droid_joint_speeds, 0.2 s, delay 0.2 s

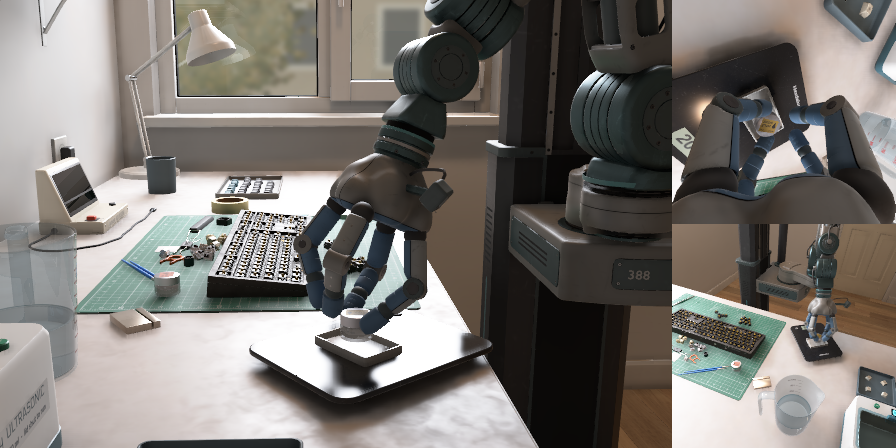R joints 19 58 3 140 -6 12 40, 326 -398 69, 19 -38 -91, -45 -85 26, 38, tips 0 -34 157, 23 0 153, 0 23 154, -33 0 157. Torso joints 493. Camera 1030 -427 312, -98 3 -22, 3 100 0

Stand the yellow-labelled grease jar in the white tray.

[-0.03, 0.07, 0.08, -0.02, -0.02, -0.06, -0.03, 0.85, 0.000, -0.010, 0.000, 0.000, 0.000, 0.000, 0.000, 0.000, 0.000, -0.016, -0.005, 0.004, 0.000]
